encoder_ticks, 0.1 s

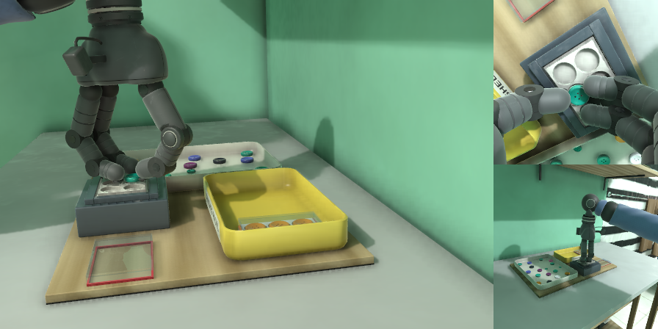R joints 10 -6 22 99 -37 -108 -100, 684 -330 58, 1 -3 -100, -42 91 -3, 10, tips 0 -17 158, 15 16 160, -15 16 160. Torso joints 930. Base. Camera 410 -862 219, 62 74 -25, 76 -65 -4
2165,1976,2294,3175,1624,814,915,10,0,-17,158,15,16,160,-15,16,160,930,0,0,2048

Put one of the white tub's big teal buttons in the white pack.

2166,1976,2295,3175,1624,814,915,7,0,-16,158,15,15,160,-15,14,159,930,0,0,2048
